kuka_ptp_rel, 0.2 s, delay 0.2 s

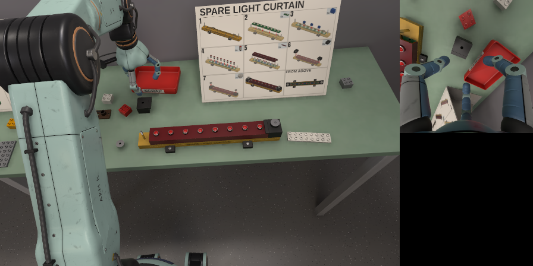R joints -2 31 79 0 61 8, 559 16 112, 0 0 -100, 99 -10 0, 72, tips 0 -44 147, 38 22 147, -38 22 147. Torso joints 253. Base. Camera -29 -196 722, 53 5 -85, -3 -100 -7

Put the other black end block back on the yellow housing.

PTP_REL {A1 -0.16, A2 1.63, A3 0.96, A4 -0.10, A5 -2.74, A6 -0.06}
GRIP(72.2)
